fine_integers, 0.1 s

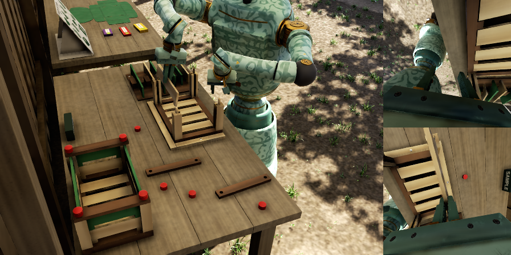R 614 -23 198, 17 -8 -98, 85 -49 18, 7. L 419 94 105, -38 -27 -89, 57 -82 1, 54. Base. Camera 1506 848 869, -62 -52 -59, -64 77 0
61443,-2304,19847,25797,15004,1539,677,41912,9434,10513,27837,8693,-6789,5430,0,0,0

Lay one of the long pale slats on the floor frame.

61556,-2370,18509,25847,14943,1728,0,41921,9396,10508,27841,8696,-6792,5430,3,-7,0
